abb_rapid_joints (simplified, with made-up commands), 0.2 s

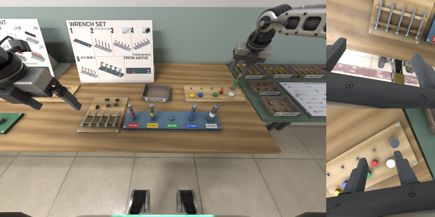R joints 109 42 -122 67 -79 67 -141, 599 -343 129, 25 -7 -97, -28 -96 -1, 44. L joints 135 80 -124 130 -86 87 -133, 348 314 169, 17 0 -99, -1 -100 0, 110. Torso joints 361. Base. Head 0 50. Camera 117 0 429, 64 0 -77, 0 -100 0
T_ROB_R: MoveAbsJ [109.0,41.6,-121.6,67.4,-78.6,66.7,-141.0], v10, fine, tool0;
T_ROB_R: g_MoveTo 44.5;
T_ROB_L: MoveAbsJ [134.8,80.4,-124.1,129.9,-85.7,86.8,-132.9], v10, fine, tool0;
T_ROB_L: g_MoveTo 110.0;
Set_torso [360.6];
Set_base [0.0,0.0,0.0];
Set_head [0.0,49.9];

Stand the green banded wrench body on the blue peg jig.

T_ROB_R: MoveAbsJ [106.5,41.3,-120.5,60.2,-77.4,66.8,-147.6], v200, fine, tool0;
